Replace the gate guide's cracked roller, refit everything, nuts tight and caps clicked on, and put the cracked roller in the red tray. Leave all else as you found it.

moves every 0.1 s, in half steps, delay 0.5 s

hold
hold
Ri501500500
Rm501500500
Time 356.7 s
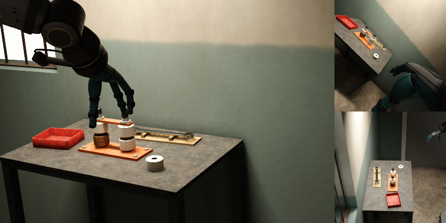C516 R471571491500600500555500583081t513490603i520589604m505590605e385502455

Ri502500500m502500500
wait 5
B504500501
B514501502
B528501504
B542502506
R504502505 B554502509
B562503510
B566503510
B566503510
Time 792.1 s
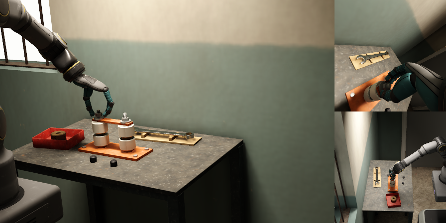C516 R448602604500600500600500503025t513520605i520558605m506558605e404517532

R506498501503422500500
R506500501502424499500
R506500501500422500500e573510478
R503498500500420500500
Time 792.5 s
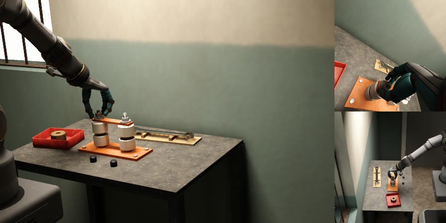C516 R447602604500600499572501570025t513520605i520558605m506558605e408513522

R504496502501406502500
R502496503501388502500
R502496503501370502500
R503498500501362502500
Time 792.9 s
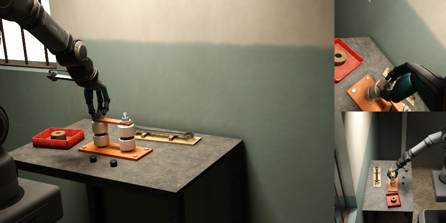C516 R447602604500600499534501594025t513520605i520558605m506558605e415513518

R502498499501360502500
R502500499500360500500
R502502499500360500500
R502502499500360500500
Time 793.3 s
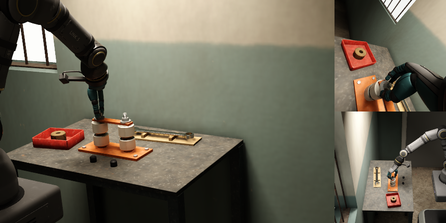C516 R447602604500600499490501599025t513520605i520558605m506558605e427516516

R502502499498360501500
R502502499497360500500
R500500497497374500500
R499500498499396498500
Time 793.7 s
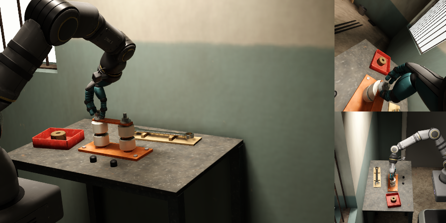C516 R447601605500600500422500563025t513520605i520558605m506558605e444529521

R499498498499416498500
R499500498499426498500e458522551
R500498500499442498500e455506540
R500498500499464498500
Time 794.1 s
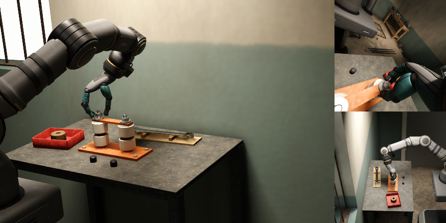C516 R448602605500600501401500488025t513520605i520558605m506558605e448544537

hold
hold
hold
hold
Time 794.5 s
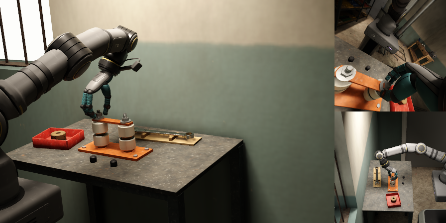C516 R447602604500600500421500438025t513520605i520558605m506558605e442552549

Rt500505500i500495500m500495500
Ri500490500m500490500
Rt500505500i500494500m500495500
Rt500505500i499495500m500495500
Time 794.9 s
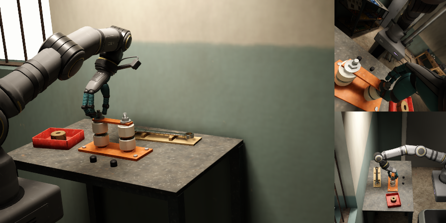C516 R447602604500600500432500427025t513520605i520558605m506558605e438552552

Rt500504500i499501500m500501500
Rt500503500
Rt500505498i499495498m499496498
Rt501510497i499491498m499492497
Rt501513495i499489497m499490496
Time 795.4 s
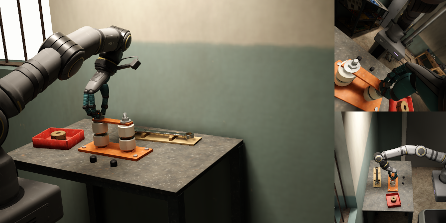C516 R447602604500600500432500427015t513525605i521552606m506553606e438552552

Ri499491497
R500498500501524502500t501514495
R500498500501566502500
R500498500501606502500m500493497
R500498500500630500500i497492498
R500498500500638500500t500509498i498494499m500496499
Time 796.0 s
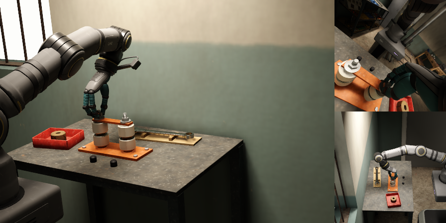C516 R447602604500600500432500427011t513527604i520551606m505551605e438552552

R500498500500642500500i498493498
R500498500501642502500
R500498500501642502500t501510497
R500500500501640502500t501512496
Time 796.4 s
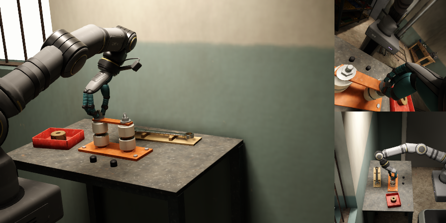C516 R447602604500600500414500448010t513528604i521551605m505550605e441549548

R501500502500640500500t502514495
R502500499500640500500t503515495i498493497m500496498
R502500499502640499500t504516495
R500500500502630499500i498492497
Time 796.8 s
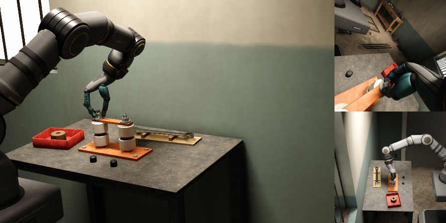C516 R447602604501600500403501524011t512526605i521550606m505549605e444534532

R500498500502610499500
R500498500502592499500
R498498501500582500500
R500498503500576500500t504511496
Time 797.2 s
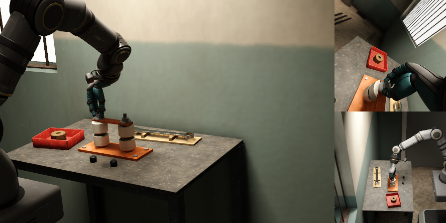C516 R447602604500600499459501591010t511527604i520550605m505549605e430518519

R500498503501574502500t504510497i498492498m500497499
R500498503502574499500t505511496i498492497m500496498
R498498501500578500500t505514496i498491497m500495498
R500498503499598498500
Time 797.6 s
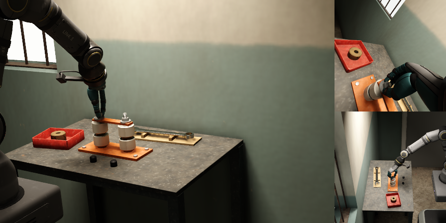C516 R447602604500600499515501599009t511528604i520551605m505550605e418513518

R500498503499618498500
R501498504499634496500i498490497
R502498503499640496500
R502498503498640497500
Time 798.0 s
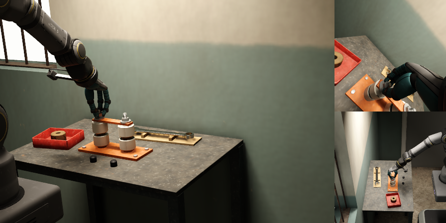C516 R447602604499600500555501584010t511528604i520551606m505550605e409512521

R501498502499642498500t506515495
R500498503497642500500
R500498503497642500500
R500498503497640500500
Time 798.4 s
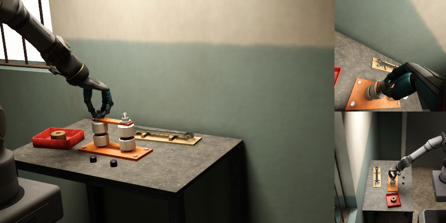C516 R447602604498600500593502537010t511528604i520551606m505550605e403514528

R501498502498640501500
R501498502498640501500
R501498502500630503500
R500498500498592501500
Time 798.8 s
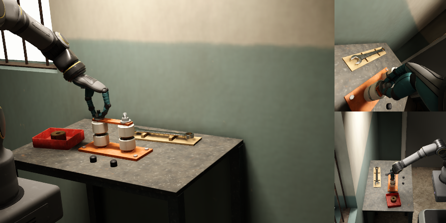C516 R447602604500600501591501459010t511527605i520550606m505549605e400524543

hold
hold
hold
R502498499500500503500
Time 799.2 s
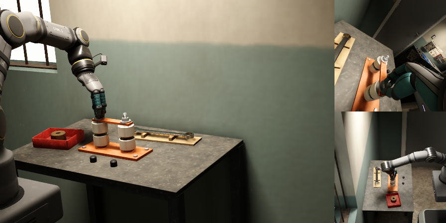C516 R447602604501600501534501406010t511528604i520551606m505550605e406539557

hold
Rt506513495i498489496
Rt503506498i499495498m500498499
Rt499500500i500501500m500501500
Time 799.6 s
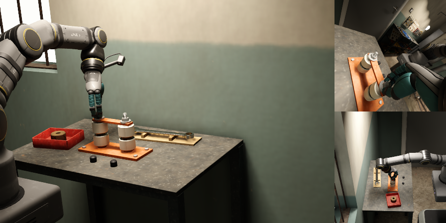C516 R447602604501600500495500400010t512528604i520551606m505550605e412546560

Rt500499500
Rt500499500i500502500m500502500
Rt500498500i500502500m500502500
Rt500497500i500503500m500504500
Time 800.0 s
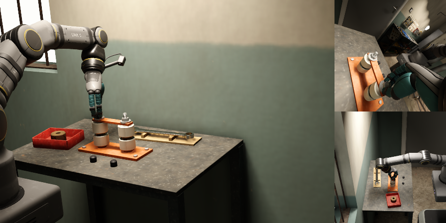C516 R447602604500600500495500400010t512528604i520551606m505550605e413546560

Rt501494500i500506500m500508500
Rm500506500
R500500500i500503499
Rm501501500
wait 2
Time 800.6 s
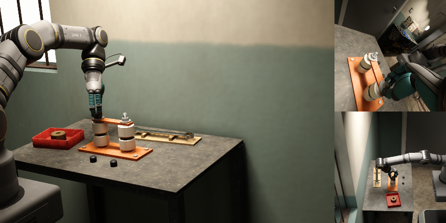C516 R447602604500600500495500400017t511524605i520555606m505554605e413546560

R502500499
hold
R502500499500472500500
R502500499500430500500
R500500500500390500500
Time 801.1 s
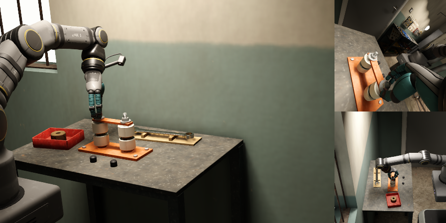C516 R447602604500600500495500400026t512520604i520559605m506559605e413546560

R502498499500368500500
R502498499499360498500
R502498499499358498500
R499498498499358498500
R499498498500358500500
R499498498500358500500
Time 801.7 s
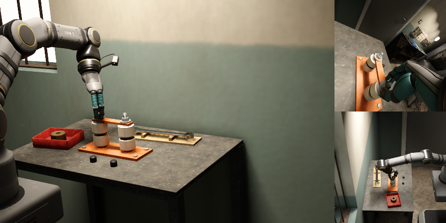C516 R447602605500600500524500403026t512520604i520559605m506559605e408541558

R500500500500360500500
R500500500500362500500
R497502500501364502500
R499500498501374502500
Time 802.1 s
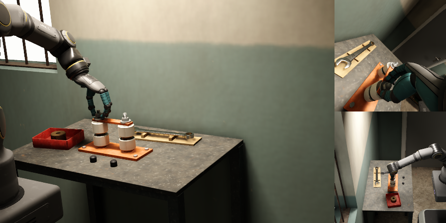C516 R448602604500600500586500449026t512520604i520559605m506559605e399527547

R500498500503394500500
R503498500502412499500
R506498501502424499500
R506500501500426500500
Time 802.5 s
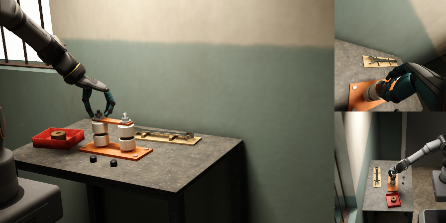C516 R448602604500600499597500526026t512520604i520559605m506559605e401516531

R506498501500424500500
R504498502500422500500
R501496502501416502500
R501498502501398502500
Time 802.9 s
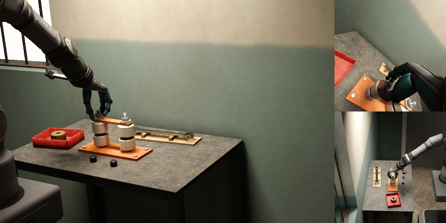C516 R447602604500600499561501579026t512520604i520559605m506559605e407512522

R501498502501380502500
R504498502503366500500
R503498500503360500500
R504500499501358502500
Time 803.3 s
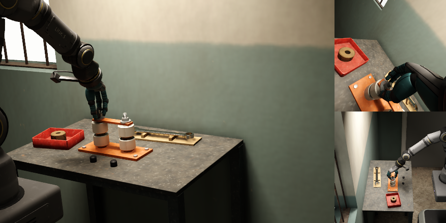C516 R447602604500600498518501598026t512520604i520559605m506559605e418513519

R503500498500360500500
R503502498498360501500
R500502497497360500500
R502502499497360500500
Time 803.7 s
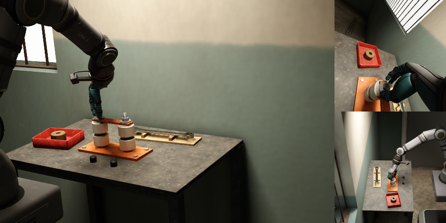C516 R447602604500600499462501593026t512520604i520559605m506559605e430518520

R500500500499360498500
R500500500499360498500
R499498498499370498500
R499498498497410500500
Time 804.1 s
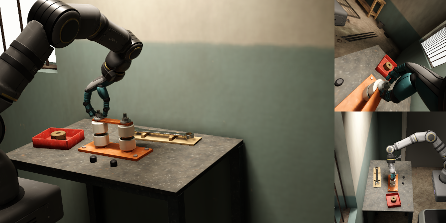C516 R447602605500600501407500537026t512520604i520559605m506559605e443531529

R497496500497452500500
hold
R500498500
hold
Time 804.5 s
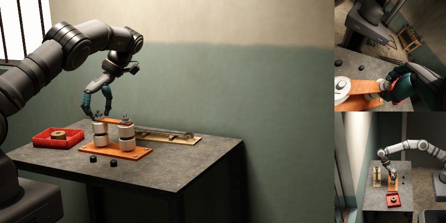C516 R448602605500600501409500459026t512520604i520559605m506559605e442546545

hold
hold
Rt500504500i500497500m500496500
Rt500509500i500492500m500491500
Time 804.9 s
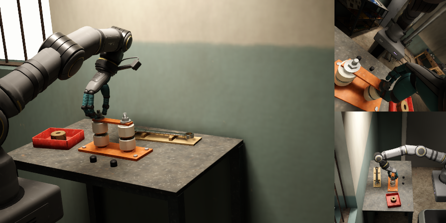C516 R447602604500600500432500427026t512520604i520559605m506559605e438552552

Rt500503500i500497501m500498500
Rt501506499i500498500m500498499
Rt501509497i499498498m499496497
Rt501514496i499493498m499492497
Rt501511497i499494499
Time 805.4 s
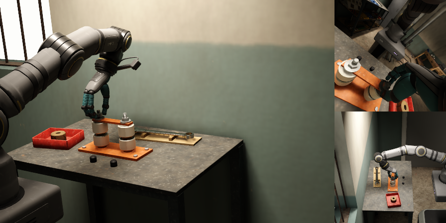C516 R447602604500600500432500427020t513523605i520556605m506556606e438552552

Rm500495499
R499498498500510500500
R500500500500548500500
R502500499503590500500
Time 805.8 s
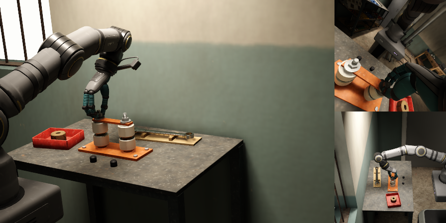C516 R447602605500600500432500427013t513528604i520554605m505553604e438552552

R502500499503624500500
R502500499501638502500t501509497i500497499m500497499
R500500500501642502500t502510497i499496499m500496499
R500500500501642502500t503512496i499496498m500496498
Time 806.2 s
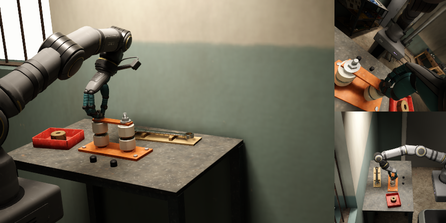C516 R447602604500600500430500429012t513527604i520553605m505552605e438552552

R499498498501640502500t504513495i499495498m500496498
R499498498501640502500
R499498498501640502500t505514495i499494498m500497499
R497498500500642500500t505514496
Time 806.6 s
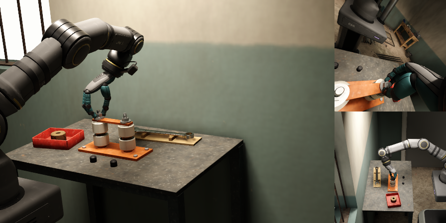C516 R447602604501600500401501486011t511528604i520552605m505551605e444543542

R497498500500642500500
R497498500500636500500
R497500500502618499500t505515495
R497500500502598499500
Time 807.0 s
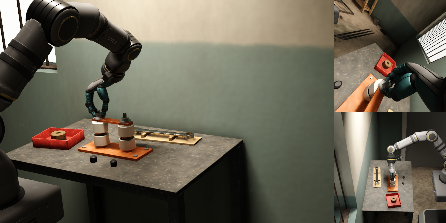C516 R448602605500600500428500569010t511528603i520552604m505549604e439525523

R497500502502584499500
R497498502502578499500
R497498502500576500500
R496498505500574500500t507514496
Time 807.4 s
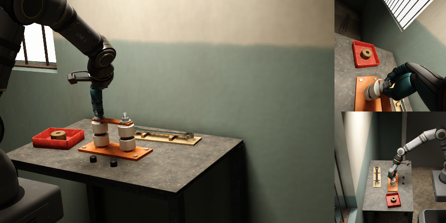C516 R448602604500600499489501599009t511528604i520551604m505549604e427516518

R498498504500574500500
R498498504499588498500
R499498506500608497500
R500498507499628496500
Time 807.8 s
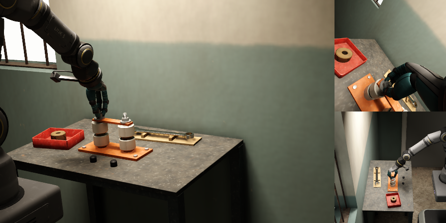C516 R448602604499600499538501593009t510529604i520552604m505550604e414513519

R502498506499638496500
R502498506499640496500
R501498504498640497500
R501498504498640497500
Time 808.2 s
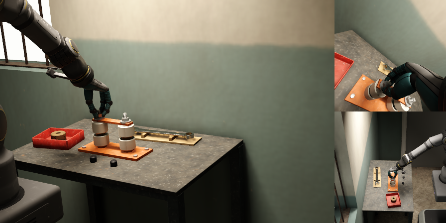C516 R447602604497600499574502567009t511530604i520552605m505550604e406513522

R501498504497642500500t508514495
R502498503499642498500
R502498503498640501500
R504498502498640501500
